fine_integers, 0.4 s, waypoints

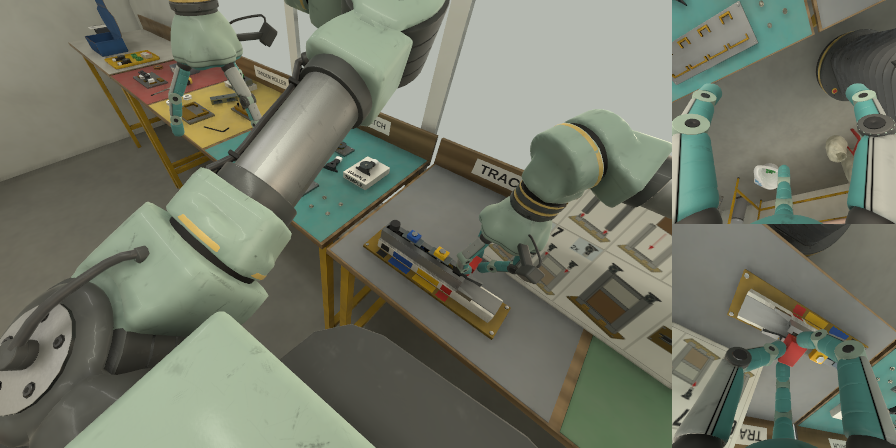R 470 16 914, -1 9 -100, 10 99 9, 22, tips 0 -6 145, 23 12 146, -22 11 146. L 340 472 1101, 0 0 -100, 0 -100 0, 142, tips 0 82 147, 71 -41 147, -71 -41 147. Base. Camera 90 50 1326, 54 41 -73, 61 -80 0
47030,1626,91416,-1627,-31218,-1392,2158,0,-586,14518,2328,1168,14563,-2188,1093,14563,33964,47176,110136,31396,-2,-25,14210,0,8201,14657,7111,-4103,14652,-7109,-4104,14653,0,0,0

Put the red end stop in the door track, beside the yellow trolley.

47317,3000,90387,-1562,-31207,-1506,665,0,-137,14293,1156,668,14084,-1001,662,14099,33961,47108,110171,31408,-2,-21,14210,0,8201,14657,7111,-4103,14652,-7110,-4105,14652,-3,14,5
